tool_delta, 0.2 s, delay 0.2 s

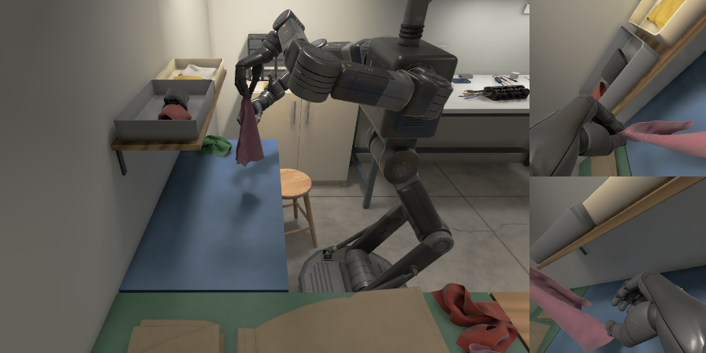R -53 508 1151, 5 36 -93, -100 0 -5, 22, tips 15 28 124, 21 66 125, 4 66 125, -13 66 122, -28 68 110. L -53 336 968, -8 95 -30, 99 10 5, 0, tips 14 -43 125, 21 -53 126, 4 -50 126, -13 -47 122, -28 -49 109. Base. Camera 1538, 0 55 84, 100 0 0

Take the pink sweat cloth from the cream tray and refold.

R502499502500500500501t500500500i500500500m500500500r500499500l500500500 L499501500t502483494i498513496m500505498r500499500l500500500 B500500500
